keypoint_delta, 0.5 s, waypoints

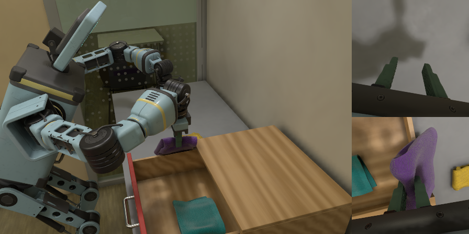R -21 605 877, -2 100 9, -25 -9 97, 15. L -81 688 1311, 0 100 0, 10 0 -100, 46. Base. Camera 793, -2 50 87, 100 5 0

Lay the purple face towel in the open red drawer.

R521599413493497540497490525 L500500500 B500500500
